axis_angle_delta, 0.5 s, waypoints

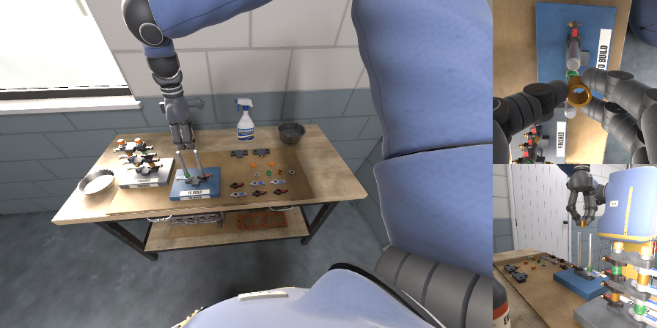R 663 59 274, 0 1 -100, -99 17 0, 11, tips 0 -17 176, 15 15 177, -15 17 178. Base. Head -15 45. Camera 135 -24 656, 67 -18 -72, -26 -97 0

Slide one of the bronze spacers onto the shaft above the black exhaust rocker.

position: 0.3 -1.6 -2.5; gripper: 0.0; thumb: 0.0 1.2 -0.5; index: 0.0 -0.9 -0.3; middle: 0.0 -1.2 -0.4
base: 0.0 0.0 0.0
